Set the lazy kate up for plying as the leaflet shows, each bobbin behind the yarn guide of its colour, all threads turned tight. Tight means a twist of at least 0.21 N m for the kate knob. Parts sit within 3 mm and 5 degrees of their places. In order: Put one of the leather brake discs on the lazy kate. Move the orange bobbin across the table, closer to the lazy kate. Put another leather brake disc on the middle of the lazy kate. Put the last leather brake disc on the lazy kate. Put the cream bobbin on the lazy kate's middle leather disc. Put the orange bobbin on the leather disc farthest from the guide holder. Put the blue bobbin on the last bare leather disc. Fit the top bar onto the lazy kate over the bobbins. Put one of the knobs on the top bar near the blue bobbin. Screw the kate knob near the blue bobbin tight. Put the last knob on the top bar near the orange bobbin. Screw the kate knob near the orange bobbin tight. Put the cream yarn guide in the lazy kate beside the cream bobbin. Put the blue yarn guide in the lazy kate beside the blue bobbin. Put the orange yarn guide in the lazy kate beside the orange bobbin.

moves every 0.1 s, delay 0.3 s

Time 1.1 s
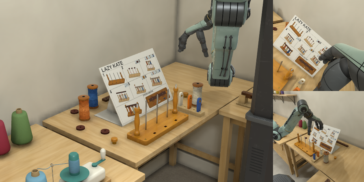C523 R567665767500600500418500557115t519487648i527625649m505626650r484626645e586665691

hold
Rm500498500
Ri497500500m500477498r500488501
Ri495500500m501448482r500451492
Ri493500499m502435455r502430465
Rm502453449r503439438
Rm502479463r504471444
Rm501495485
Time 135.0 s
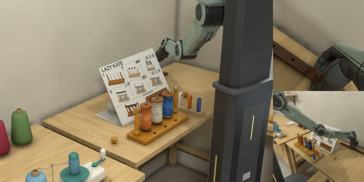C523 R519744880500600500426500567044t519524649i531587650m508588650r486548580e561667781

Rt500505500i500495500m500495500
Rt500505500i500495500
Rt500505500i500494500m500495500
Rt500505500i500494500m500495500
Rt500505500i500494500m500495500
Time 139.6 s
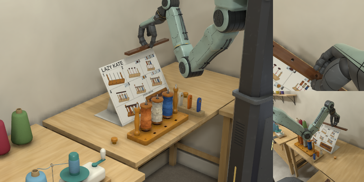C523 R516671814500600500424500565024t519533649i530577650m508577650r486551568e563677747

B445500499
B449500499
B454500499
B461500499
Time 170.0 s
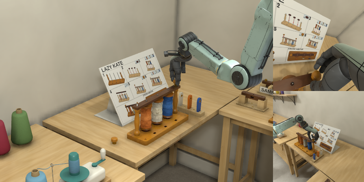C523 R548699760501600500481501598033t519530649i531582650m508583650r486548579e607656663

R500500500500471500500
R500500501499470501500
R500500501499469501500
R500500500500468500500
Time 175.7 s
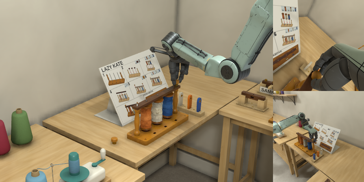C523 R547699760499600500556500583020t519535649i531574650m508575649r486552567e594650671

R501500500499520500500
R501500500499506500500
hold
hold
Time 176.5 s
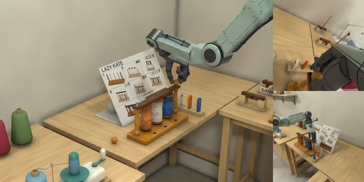C523 R547699760500600501594500533020t519535649i531574650m508575649r486552567e580639684

R500501500499479500500t500500499i500501500m500501500
R500501500500465500500t500500499i500501500m500501500
R501500499500460501500t499497500i500504500m500504500
R501499499500460501500t500495500i500507500m500507500r500498504
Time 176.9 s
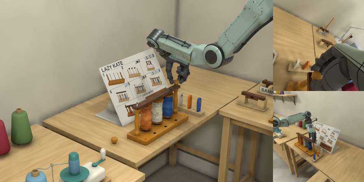C523 R548699760500600500592500540024t519533649i531575650m508576650r486552567e581641683

R500500500501460500500m500505500r500497507
R500501500501462500500t500499500r500497508
R499500500500465501500r500499507
R500500501500466501500t500502500r500500505
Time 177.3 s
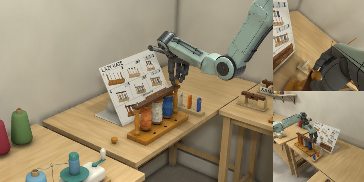C523 R548699760500600499557501582030t519530649i531579650m508580650r486552568e593650671

R500500500501467501500i499500499
R500500500501469501500r500500502
R500499500500470501500
R500499500500470501500
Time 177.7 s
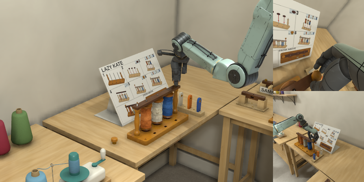C523 R548700761501600499505501600034t519529649i531582651m508582650r486549578e603655664

R499500500500470501500
R500500500500470501500
R500500501500470501500
R500499501500470500500
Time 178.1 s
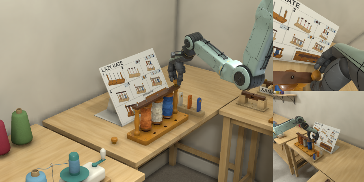C523 R548699760501600500460500592033t519530649i530582650m508582650r486549579e609656663

R500500500499469500500
R500500500499468500500
R500500500499467500500
R500499501499466500500
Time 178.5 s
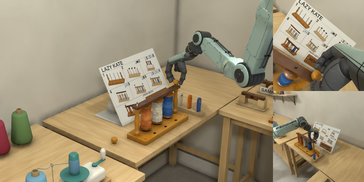C523 R548699761501600500423500564033t519530649i530582650m508582650r486549579e610655668

R500499501499463500500
R500500500500461500500
R500500500500461500500
R500500500499461500500
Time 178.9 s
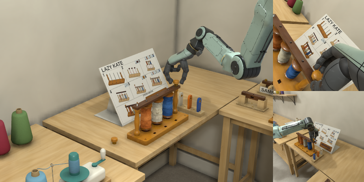C523 R547699760501600500402501519033t519530649i530582650m508582650r486549579e608650680

R500499500499461500500
R500499500499464499500
R500499500499467499500
R500499500500469499500
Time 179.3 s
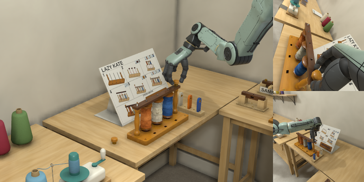C523 R548700761500600501408500460033t519530649i530582650m508582650r486549579e603640696

R499499499500473500500
R499499499500485500500
hold
hold
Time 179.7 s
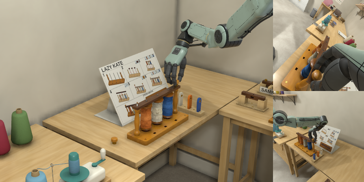C523 R548700761500600500440500420033t519530649i530582650m508582650r486549579e594626710

hold
Rt500504500i500497500m500496500
Ri500496500m500495500
Rt500504500
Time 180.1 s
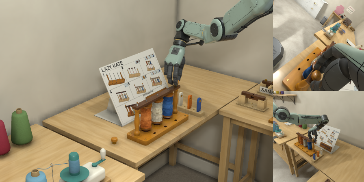C523 R547699760500600500451500413033t519530649i530582650m508582650r486549579e591622713

Rt500504500i500496500m500495500
Rt500499500i500496500m500495500
Rm500495500
Rt500501499i500501500m500499499
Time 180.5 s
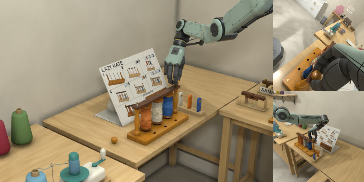C523 R547699760500600500451500413026t519533649i530579650m508578650r486549579e591622713

Rt501510498i500498499m500497498r500500499
Rt502518496i499494498m500494497r500500496
Rt502520495i499492498m500491497
R500500500500509500500r500500496
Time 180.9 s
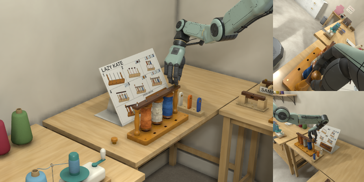C523 R547699760500600500451500413024t519532649i530576650m508575650r486549579e591622713

R500500500500522500500t501514496i499493498m500492497r500500497
R501500499500530500500t501512497i499494499m500493498r500500497
R501500500500532500500t501515496i499493498m500492497r500501497
R500501500500535500500t502517495r500501497
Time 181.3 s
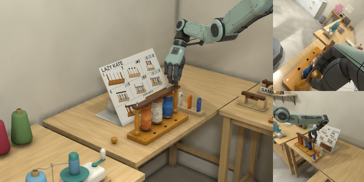C523 R547699761500600500447500415020t520536648i531576650m508575650r487549575e592624712

R500501500500538500500t502518495i499492497m499491496r500501497
R500501500501539501500r500501497
R500501500501539501500r500501497
R500500500500539500500
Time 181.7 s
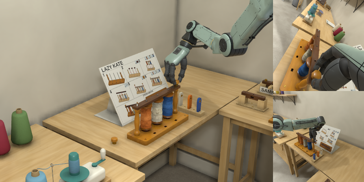C523 R547699761501600499413501450020t519536648i531576650m508575650r486550571e600637700

R500500500500538500500
R500500500501536500500
R500500500501534500500
R499500500501533500500
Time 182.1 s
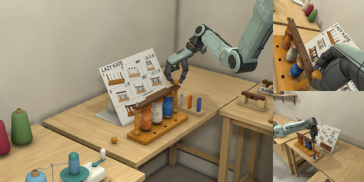C523 R548699760501600499400501507020t519536648i531576649m507575649r486551568e607649684

R499500500501532500500
R499500501500530500500
R500500501500529500500
R500500501501530500500
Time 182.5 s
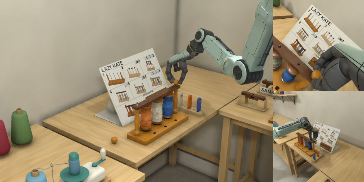C523 R548699760500600499418501557020t519536648i531576649m507575649r486551568e610654670

R500500501501530500500
R500500501500529500500
R500500501500529500500
R500500501500530499500
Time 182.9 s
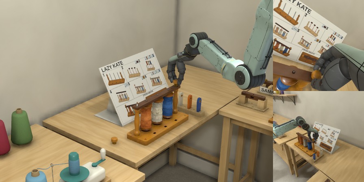C523 R548699760500600499451500587020t519536648i531575649m507574649r486551568e609656663

R500500501500532499500t503518495i498492498r500501500
R500500501500533500500
R500500501500534500500
R500501501499536499500
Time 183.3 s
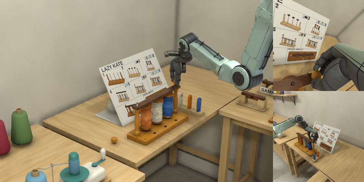C523 R548699760499600500494500600020t519536648i531575649m507574649r486551568e606655663

R500501501499539499500
R500500501499540499500
R500501501499540499500
R501501502499541499500
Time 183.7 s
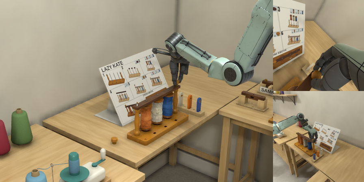C523 R547699760499600500545500589020t519536648i531575649m507574649r486552568e597652668

R501500501499535499500
R501500501499519499500
hold
hold
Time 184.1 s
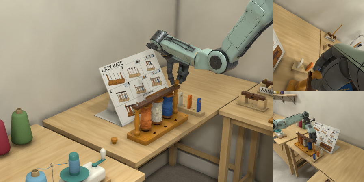C523 R547699760499600501588500548020t519536648i531575649m507574649r486552568e583643680

R501500501499499500500t504516496i499493498m500494498
R501500501499498500500t501507498i499497499m500497499
R501500501499495500500t499500500i500501500m500501500
R501500501499491500500t499499500
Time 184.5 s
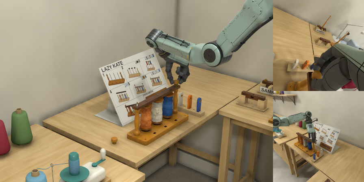C523 R547699760500600501595500532020t519536648i531575649m507574649r486552568e580639684

R501501500499479500500i500501500m500501500
R501501500499466500500t500500499i500501500m500501500
R501501499500460500500t500499500i500503500m500502500
R501500499500459500500t500497500i500504500m500505500
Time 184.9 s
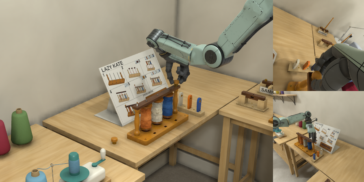C523 R547699761500600501592500539024t518533649i531576649m507576650r486552568e581641683

R501501499500459500500t500497500m500504500
R501501500500461500500m500503500r500499502
R500501500500465501500t501500500i500501500r500498505
R500501500500467501500i500501500m501501500r500497508
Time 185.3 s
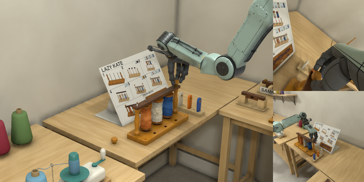C523 R547699761500600500557500582028t518531649i531579649m507578650r486552568e593650672

R500501499500467500500i500501500m501501500r500498508
R500501499500468500500r500499506
R501500500500469501500i500501500r500500504
R501500500499470501500
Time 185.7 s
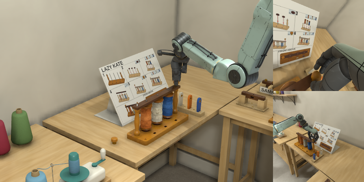C523 R547699761500600500506500600032t519530649i531581650m507581650r487550572e603655664

R500501500499470501500
R500501500500470501500
R500500500500470501500
R500500500500470500500
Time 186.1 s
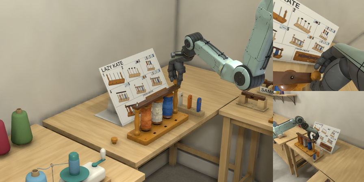C523 R548699761500600500460500592033t519530649i531582650m508582650r487549579e609656663

R500500500499469500500
R500500500499468500500
R500500501499467500500
R500500500499465500500
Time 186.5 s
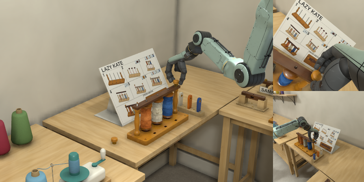C523 R548700761500600500423500564033t519530649i531582650m508582650r487549579e610655668

R500499500499463500500
R500500500499462500500
R500500500499461500500
R500500500499460500500
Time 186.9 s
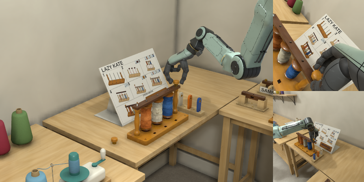C523 R548700760501600500402501518033t519530649i531582650m508582650r487549579e608650680

R500499501500460500500
R500499500500464500500
R500499499499468499500
R500499499499470499500
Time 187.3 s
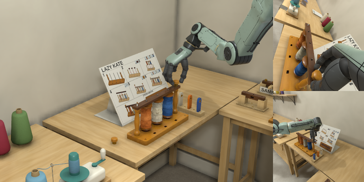C523 R548700761500600500408500460033t519530649i531582650m508582650r487549579e602640697

R500499500500473499500
R500499500500484500500
R500499500500495500500
hold
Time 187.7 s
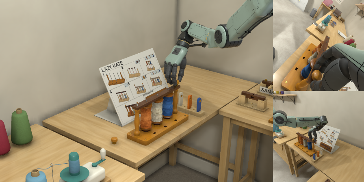C523 R548700760500600500440500420033t519530649i531582650m508582650r487549579e594626710

hold
Rt501503500i500499500m500498500
Rt501505500i500496500m500495500
Rt500505500
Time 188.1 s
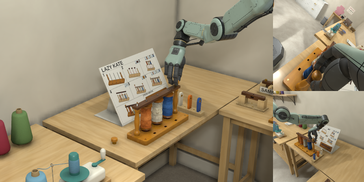C523 R548699760500600500452500412033t519530649i531582650m508582650r487549579e591621714

Rt500505500i500496500m500495500
Rt500499500i500496500m500495500
Rm500500499
Ri500496500m500501499
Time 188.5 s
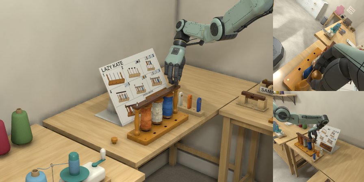C523 R548699761500600500452500412026t520534649i531579650m508578650r487549579e591621714

Rt500506499i500499500m500497499
Rt501513497i499497499m500493498r500500497
hold
R500500500500503500500t501513497i499495498m500493498r500500496
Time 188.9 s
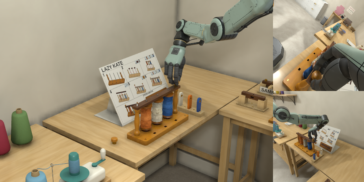C523 R548699760500600500452500412025t519533649i531576650m508577649r487549579e591621714

R500500500500514500500t501513497i499494498m499492498r500500497
R500500500500526500500r500500497
R500500500500530500500t501514496m499492497r500500497
R500501500500532500500t501517495i499493498m500491496r500501497
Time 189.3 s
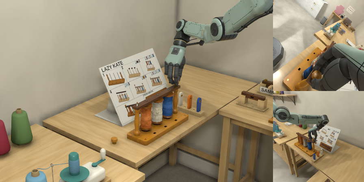C523 R548699761500600500450500413021t520535648i530576650m508576650r487549576e591622713

R500501501500536500500t502518495i499492498m500490496r500501497
R500501500501539500500r500501497
R500501500501539500500t501518495r500501497
R500501500501539501500
